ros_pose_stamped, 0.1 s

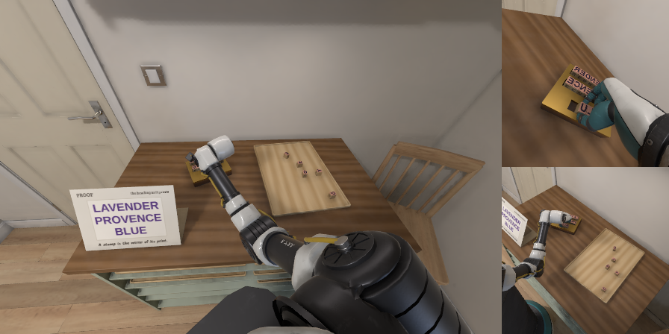R 619 -295 898, 5 8 -100, 97 -23 3, 9, tips 16 31 124, 15 64 125, 7 45 63, -11 43 56, -22 42 50. Base. Head -40 42. Camera 69 -57 1470, 55 -47 -69, -64 -77 2
pose: {position: {x: 0.6185, y: -0.2949, z: 0.8984}, orientation: {x: -0.782, y: -0.621, z: -0.046, w: 0.014}}
gripper: {position: 0.0089}
thumb: {thumb_x: 0.0157, thumb_y: 0.0310, thumb_z: 0.1239}
index: {index_x: 0.0153, index_y: 0.0645, index_z: 0.1250}
middle: {middle_x: 0.0066, middle_y: 0.0454, middle_z: 0.0626}
ring: {ring_x: -0.0105, ring_y: 0.0429, ring_z: 0.0555}
little: {little_x: -0.0221, little_y: 0.0418, little_z: 0.0504}
base: {forward: 0.0000, left: 0.0000, turn_left: 0.000}
head: {pan: -0.698, tilt: 0.740}

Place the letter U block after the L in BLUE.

pose: {position: {x: 0.6191, y: -0.2958, z: 0.8986}, orientation: {x: -0.783, y: -0.621, z: -0.035, w: 0.027}}
gripper: {position: 0.0000}
thumb: {thumb_x: 0.0165, thumb_y: 0.0465, thumb_z: 0.1191}
index: {index_x: 0.0178, index_y: 0.0484, index_z: 0.1200}
middle: {middle_x: 0.0066, middle_y: 0.0455, middle_z: 0.0626}
ring: {ring_x: -0.0108, ring_y: 0.0431, ring_z: 0.0552}
little: {little_x: -0.0215, little_y: 0.0413, little_z: 0.0508}
base: {forward: -0.0001, left: 0.0000, turn_left: 0.000}
head: {pan: -0.695, tilt: 0.739}
